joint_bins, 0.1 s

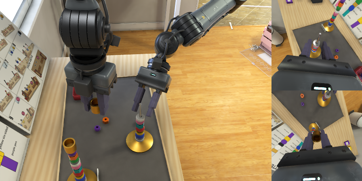R joints 127 19 -141 86 -54 37 -165, 572 -213 285, 0 0 -100, 67 74 0, 29. L joints 55 29 -77 104 -30 -34 -105, 527 -69 153, 51 -60 -62, -77 -64 0, 36. Torso joints 530. Base. Camera 973 -292 738, -64 29 -71, 41 91 0

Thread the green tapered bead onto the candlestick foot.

128 128 128 128 128 128 128 0 124 134 126 135 133 126 125 106 128 128 128 128
